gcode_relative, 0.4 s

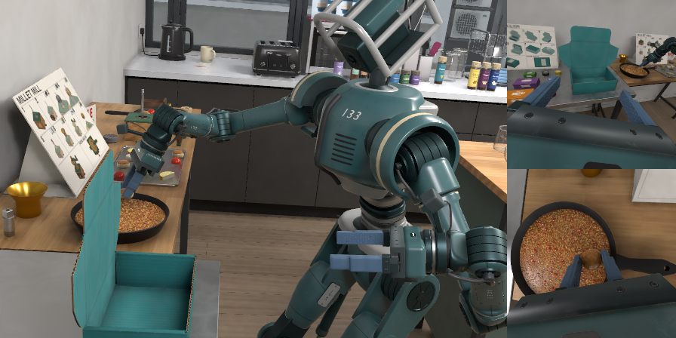R 576 -207 64, 49 1 -87, 0 -100 -1, 37. L 343 448 222, 83 -53 -17, -56 -82 -15, 110. Base. Camera 764 1106 621, -35 -87 -34, -94 34 8

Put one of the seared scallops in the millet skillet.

T1 G91 G1 X0.4 Y1.4 Z-6.6 A0.0 B0.0 C0.0 S32.5
